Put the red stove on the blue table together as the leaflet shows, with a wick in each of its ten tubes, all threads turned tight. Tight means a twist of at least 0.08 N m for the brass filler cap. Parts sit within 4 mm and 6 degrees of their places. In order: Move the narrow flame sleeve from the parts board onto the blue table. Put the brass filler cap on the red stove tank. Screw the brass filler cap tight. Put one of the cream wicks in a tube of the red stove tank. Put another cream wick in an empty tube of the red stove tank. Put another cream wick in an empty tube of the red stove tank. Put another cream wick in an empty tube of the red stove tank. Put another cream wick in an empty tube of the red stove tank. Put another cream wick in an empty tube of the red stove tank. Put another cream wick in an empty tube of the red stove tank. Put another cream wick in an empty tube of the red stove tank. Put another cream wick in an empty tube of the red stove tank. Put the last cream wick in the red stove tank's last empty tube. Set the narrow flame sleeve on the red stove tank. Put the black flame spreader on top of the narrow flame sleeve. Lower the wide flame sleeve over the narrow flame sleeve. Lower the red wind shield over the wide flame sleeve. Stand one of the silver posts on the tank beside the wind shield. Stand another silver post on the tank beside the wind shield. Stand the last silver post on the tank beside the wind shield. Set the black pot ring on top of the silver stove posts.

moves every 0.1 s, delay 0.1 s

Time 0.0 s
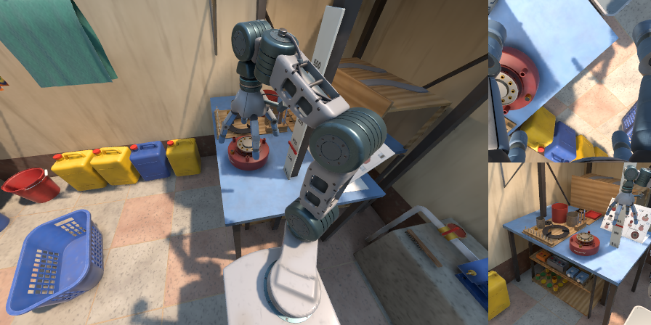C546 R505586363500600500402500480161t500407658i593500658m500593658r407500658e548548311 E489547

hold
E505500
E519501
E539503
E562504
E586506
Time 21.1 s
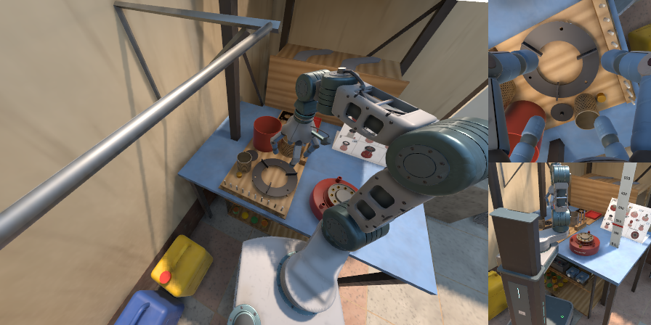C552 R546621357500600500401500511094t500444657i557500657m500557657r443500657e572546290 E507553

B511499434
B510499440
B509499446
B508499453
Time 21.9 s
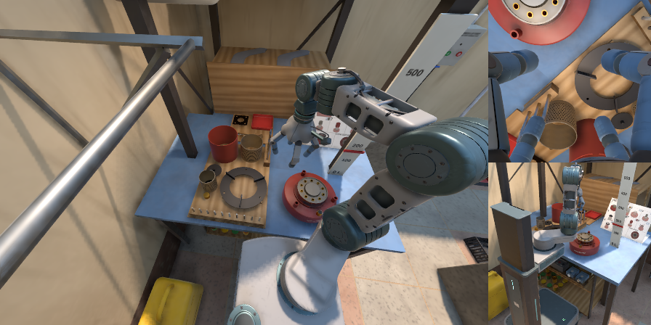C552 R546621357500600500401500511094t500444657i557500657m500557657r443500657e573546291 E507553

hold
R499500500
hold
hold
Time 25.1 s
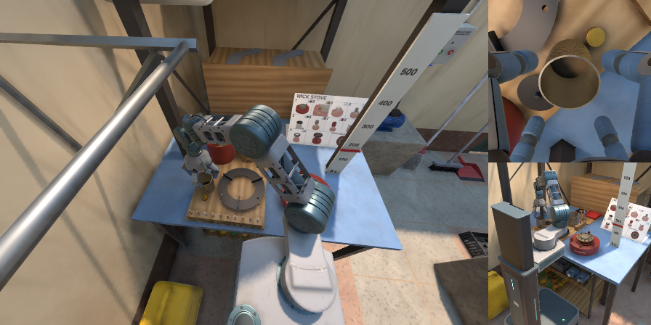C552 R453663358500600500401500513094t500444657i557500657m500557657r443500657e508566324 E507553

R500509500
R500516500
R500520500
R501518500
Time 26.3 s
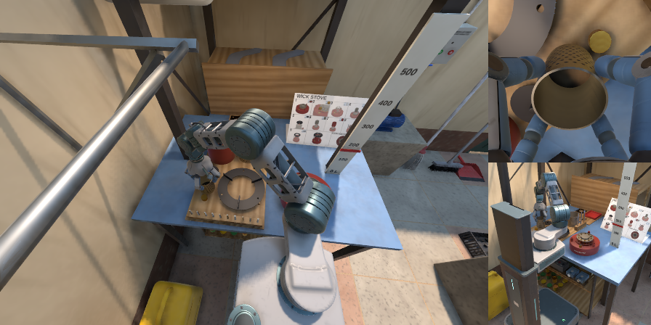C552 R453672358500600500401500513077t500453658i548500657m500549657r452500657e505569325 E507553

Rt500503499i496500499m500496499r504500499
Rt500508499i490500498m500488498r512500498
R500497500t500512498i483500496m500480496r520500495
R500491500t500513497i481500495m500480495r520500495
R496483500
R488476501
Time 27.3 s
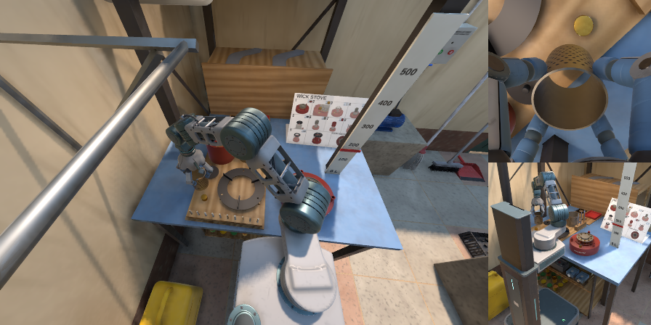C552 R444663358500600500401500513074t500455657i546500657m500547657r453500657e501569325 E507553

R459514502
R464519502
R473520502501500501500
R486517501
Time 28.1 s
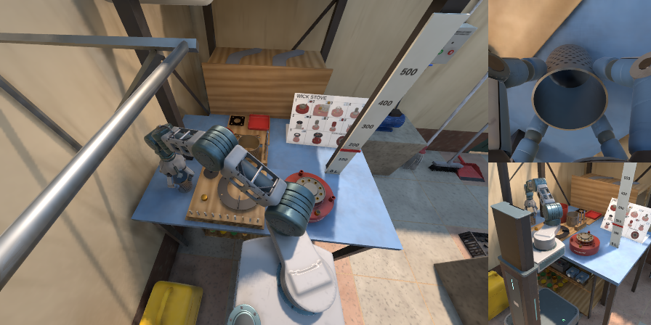C552 R423673359500600500401500513074t500455657i546500657m500547657r453500657e482583326 E507553

R501504500t500506499i491500498m500490498r510500498
R500501500t500499500i499500500m500501500r499500500
Rt500498500i502500500m500502500r498500500
Rt500496500i504500500m500504500r496500500
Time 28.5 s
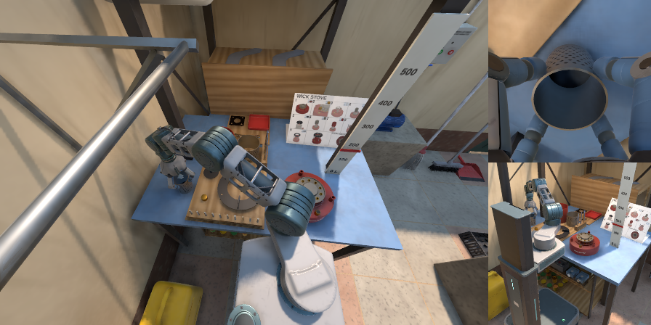C552 R423675359500600500401500513077t500453657i547500657m500549657r451500658e482584326 E507553

Rt500491500i509500500m500508500r492500500
hold
Rm500504500r496500500
Ri502500500
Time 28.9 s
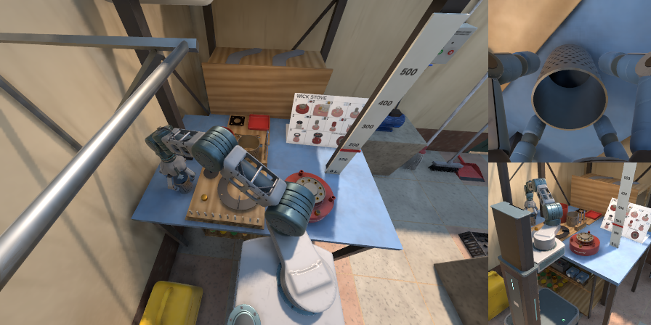C552 R423675359500600500401500513092t500445657i554500657m500556657r445500658e482584326 E507553

hold
R501499500
R501496500
R500492500
R500486500
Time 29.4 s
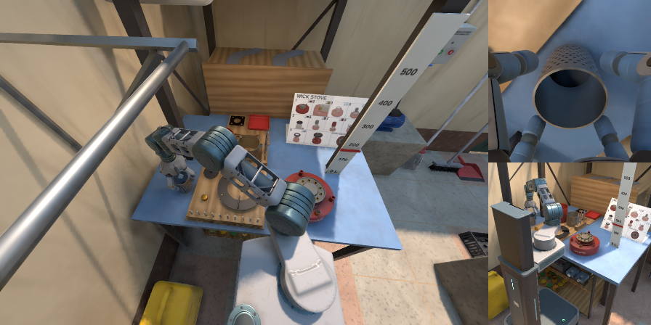C552 R424674359500600500401500513093t500444657i555500657m500556657r444500658e482583326 E507553

R500481500t500506500i494500500m500494500r506500500
R502477499t500512500i488500500m500488500r512500500
R504475497t500512500i488500500m500488500r512500500
R508478495t500512500i488500500m500488500r512500500
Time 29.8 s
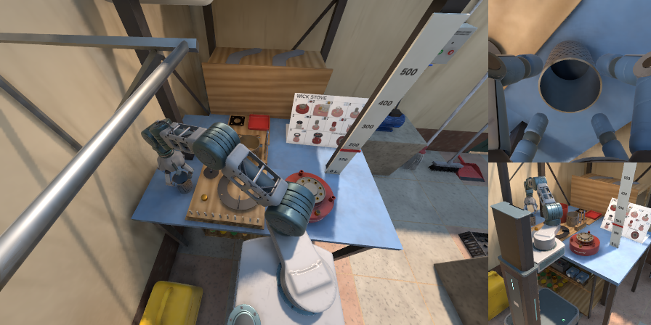C552 R424665359500600500401500513078t500452657i548500657m500549657r451500658e484580325 E507553

R512483493t500512500i488500500m500488500r512500500
R517490490t500512500i488500500m500488500r512500500
R521496487t500507500i492500500e521489495
R525504485t500503499i494500498m500494498r506500498e523488494
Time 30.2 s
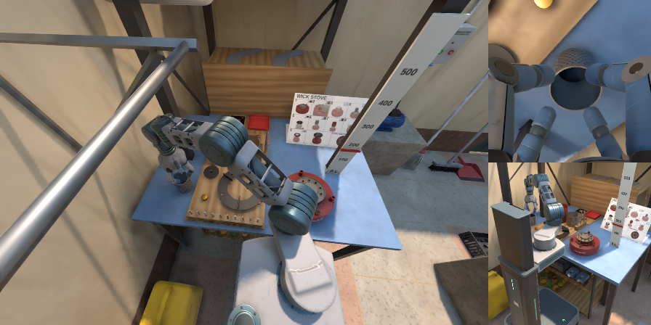C552 R430659356500600500401500513049t500467657i534500657m500535658r465500658e490573323 E507553

R529510484t500503500i496500500m500496500r505500500e523487494
R529515482t500502500i497500499m500497499r504500499
R529519482t500505499i493500498m500493498r507500498
R527522484t500501500i499500500m500499500r501500500
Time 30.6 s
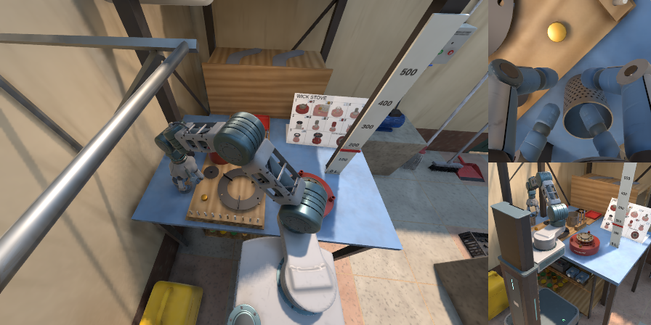C552 R441664349500600501401499513041t500470657i530500657m500530657r471500657e499568320 E507553

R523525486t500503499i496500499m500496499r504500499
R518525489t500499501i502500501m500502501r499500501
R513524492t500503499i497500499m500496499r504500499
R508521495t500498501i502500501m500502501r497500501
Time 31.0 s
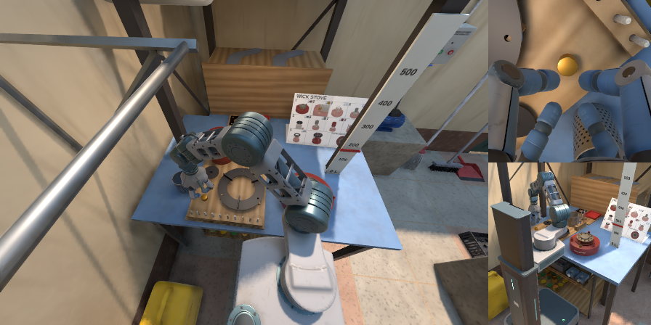C552 R450675343500600500401500513036t500472657i527500656m500527656r474500656e504567319 E507553

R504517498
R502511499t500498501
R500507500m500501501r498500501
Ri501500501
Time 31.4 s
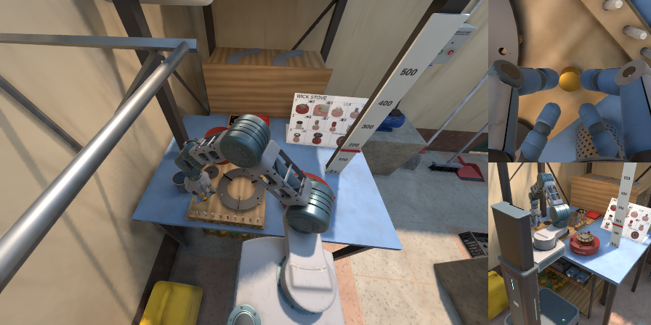C552 R452681343500600500401500513039t500471657i528500657m500529657r472500657e503569320 E507553

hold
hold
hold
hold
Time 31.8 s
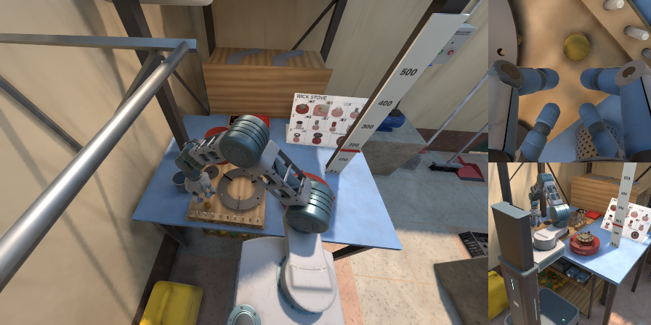C552 R452682343500600500401500513039t500471657i529500658m500529657r471500658e502570320 E507553

hold
R501499500
R501495498
R503490495
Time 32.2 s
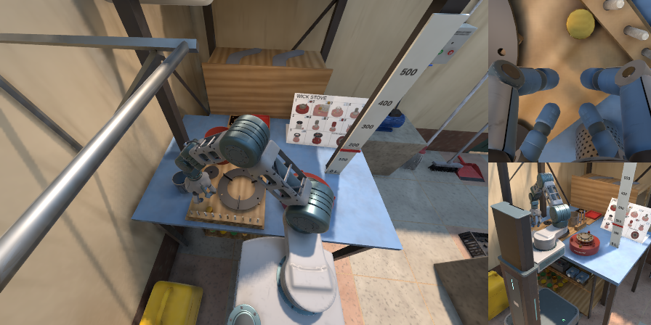C552 R452681343500600500401500513039t500471657i529500658m500529657r471500658e502570320 E507553

R507485486500499500500
R512481477
R516483471500499500500
R517487470500499500500
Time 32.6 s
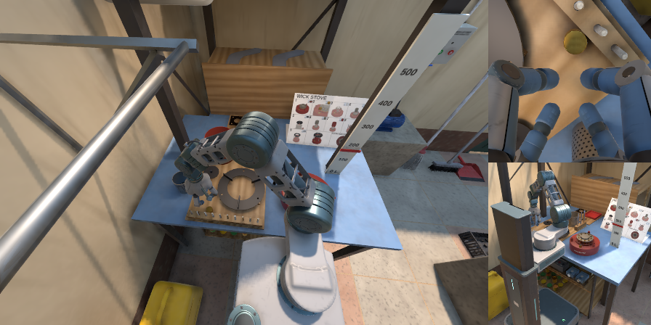C552 R455675336499600501401499512039t500471657i529500658m500529657r471500658e507565316 E507553

R513493476499498499500
R508497485
R503499493
R501500498
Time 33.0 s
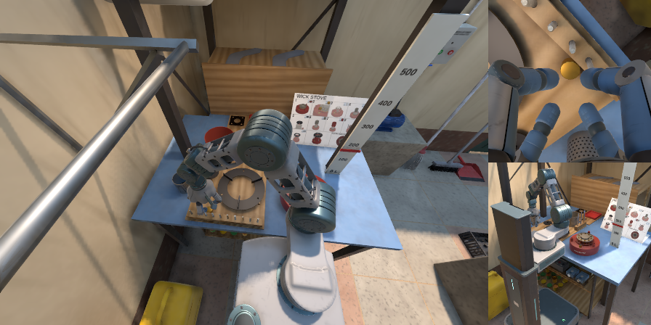C552 R460672327500600500401500510039t500471657i529500658m500529657r471500658e513560311 E507553

hold
hold
hold
Rt500497501i505500502m500503501r495500502
Rt500481505i520500505m500518505r480500505
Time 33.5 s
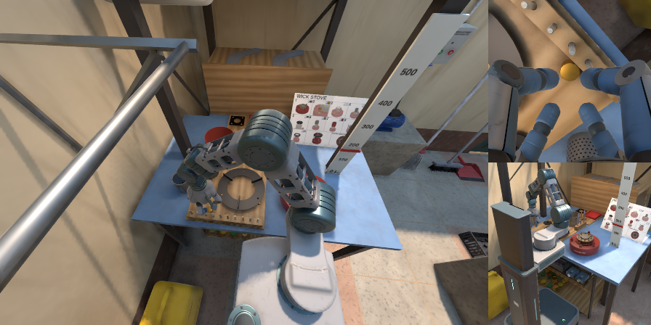C552 R460672327500600500401500510039t500471657i529500658m500529657r471500658e512560311 E507553

Rt500465506i564500499m500534506r436500499
Rt500454502i575500489m500547503r425500489
Rt500460497i565500481m500547497r435500481
Rt500474495i536500483m500533494r464500483
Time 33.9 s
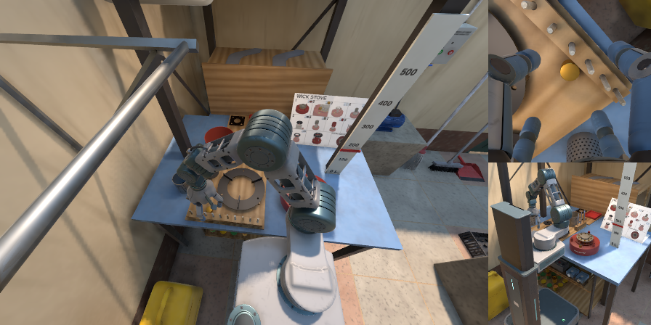C552 R460672327500600500401500510103t500437664i580500661m500559664r419500661e512560311 E507553

Rt500483495i518500488m500519494r482500488
Rt500491497i510500493r490500493
Ri507500494r493500494
Rt500511500i506500495m500489500r494500495
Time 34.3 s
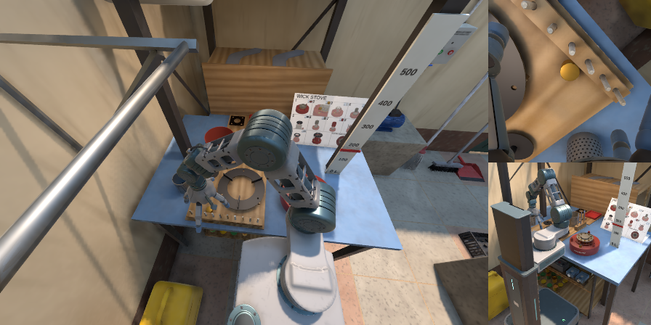C552 R460672327500600500401500510161t500408658i618500643m500592658r382500643e512560311 E507553

Rt500512500m500488500
Rt500511500m500488500
Rt500510499m500490499
Rt500511500m500489500
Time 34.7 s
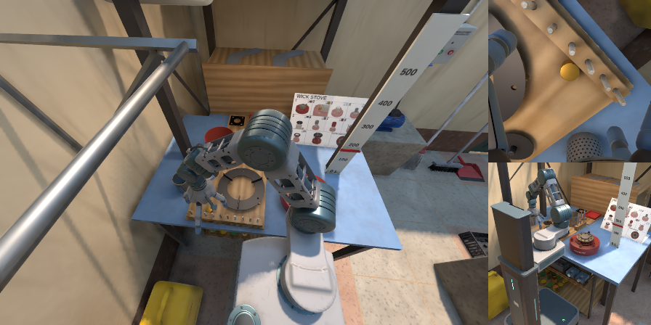C552 R460672327500600500401500510143t500419658i623500639m500581658r377500638e512560311 E507553

Rt500511500m500489500
Rt500512500m500488500
Rt500511500m500489500
Rt500511500m500489500
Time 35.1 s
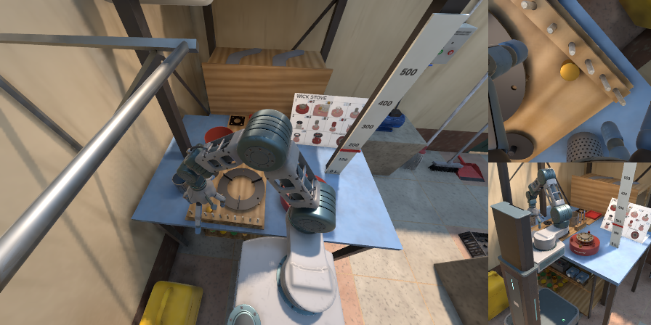C552 R460672327500600500401500510117t500433658i623500638m500568658r376500638e512560311 E507553

Rt500512500m500488500
Rt500512500m500488500
Rt500512500m500488500
Rt500512500m500488500
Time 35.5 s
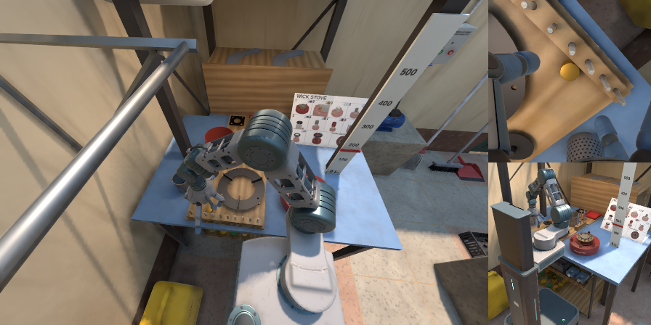C552 R460672327500600500401500510088t500448658i623500638m500555658r376500638e512560311 E507553

Rt500512500m500488500
Rt500513500m500487500
Rt500511500m500487500
Rt500506500m500493500
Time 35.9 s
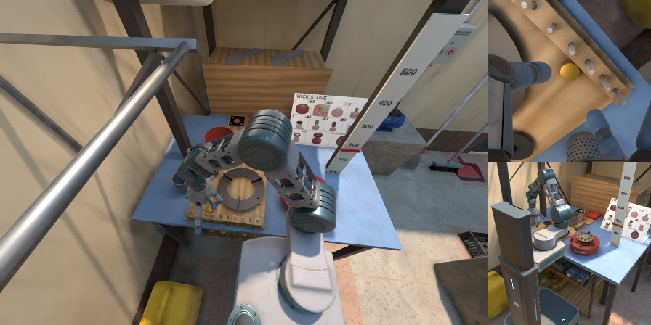C552 R460672327500600500401500510059t500463658i623500638m500541658r376500638e512560311 E507553

Rt500503500m500494500
Rt500503499m500496499
Rt500506498i497500503m500491497r504500504
Rt500501500i501500500m500498500r499500500
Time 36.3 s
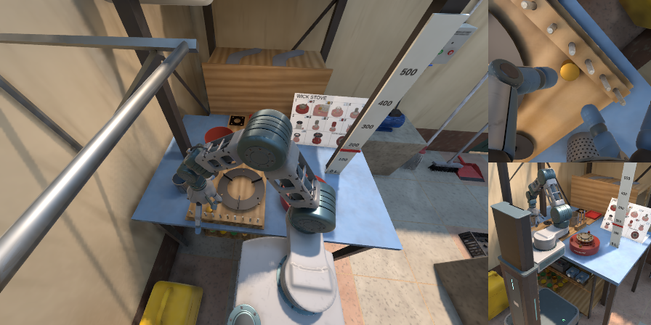C552 R460672327500600500401500510043t500470658i623500638m500532658r376500638e512560311 E507553

R500501500t500498501
R500502500t500497501
R500502500
R500503500
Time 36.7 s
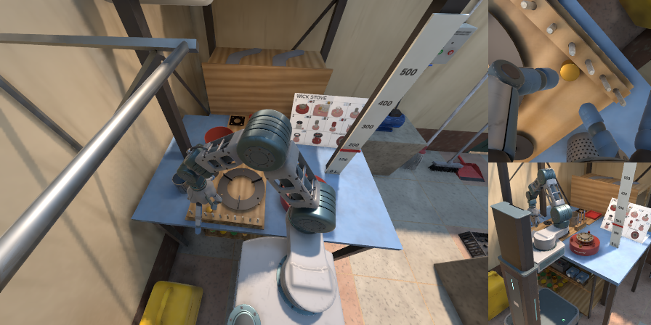C552 R460673327500600500401500510040t500470658i624500638m500529657r376500638e512560311 E507553

R500503500
R500503500
R500503500
R500504500
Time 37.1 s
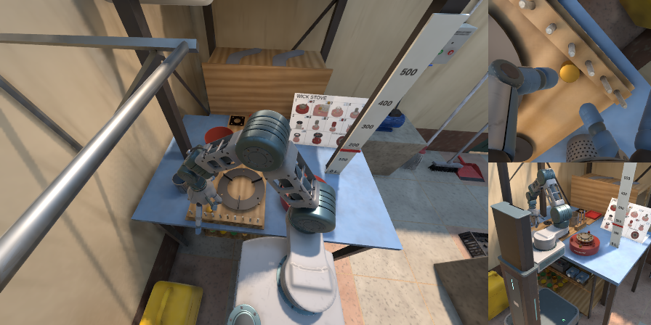C552 R460674327500600500401500510041t500470658i624500638m500529658r376500638e512560311 E507553

R500505500
R500505500
R500505500
R500505500
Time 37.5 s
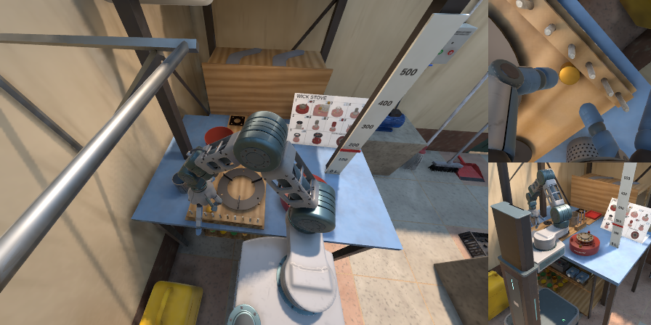C552 R460676327500600500401500510041t500470658i624500638m500529658r376500638e510561311 E507553

R500505500
R500505500
R500506500
R500506500
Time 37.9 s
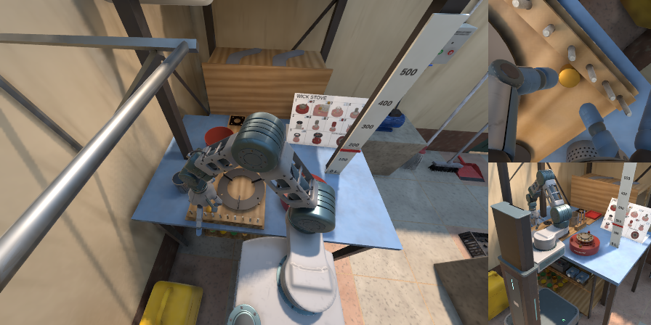C552 R460678327500600500401500510041t500470658i624500638m500529658r376500638e509562312 E507553

R500506500
R501505500
R501506500
R500506500
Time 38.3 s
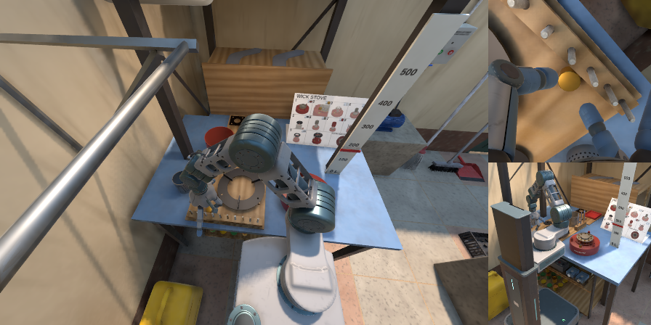C552 R460681327500600500401500510041t500470658i624500638m500529658r376500638e508563312 E507553

R500506500
R500505500
R500506500
R500506500
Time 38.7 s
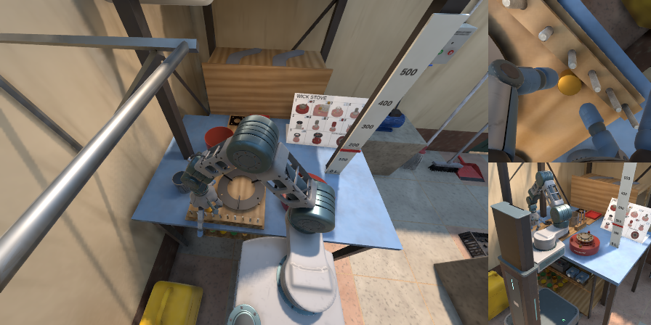C552 R460683327500600500401500510041t500470658i624500638m500529658r376500638e507565312 E507553

R500506500
R500505500
R500505500
R500505500
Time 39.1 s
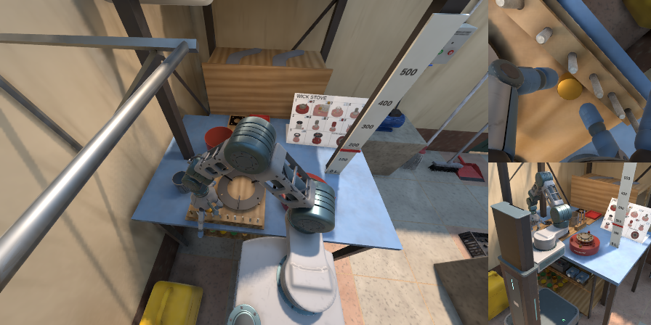C552 R460686327500600500401500510041t500470658i624500638m500529658r376500638e505566313 E507553

R500505500
R500504500
R500504500
R500504500
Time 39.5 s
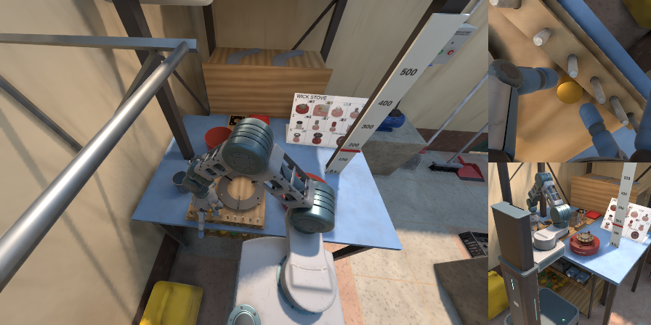C552 R460688327500600500401500510041t500470658i624500638m500529658r376500638e504567313 E507553

R500503500
R500503500
hold
R501502500
